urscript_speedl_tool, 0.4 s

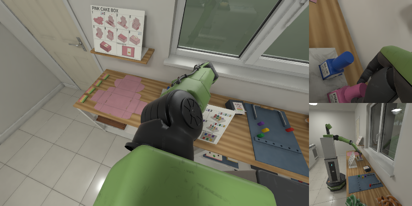R 195 725 648, 21 97 9, -37 -1 93, 11, tips 14 28 124, 16 64 125, 7 45 63, -10 43 56. Base. Head -72 56. Camera 1585, 0 83 56, 100 0 0

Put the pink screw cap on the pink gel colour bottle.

speedl(in_tool([0.001, 0.001, 0.001, 0.00, 0.01, 0.01]), a=5)
rq_move(211)
set_thumb([-0.001, -0.015, 0.001])
set_index([-0.001, 0.013, 0.002])
set_middle([0.000, 0.000, 0.000])
set_ring([0.000, 0.000, 0.000])
set_base([0.000, 0.000, 0.000])
set_head([0.00, 0.00])
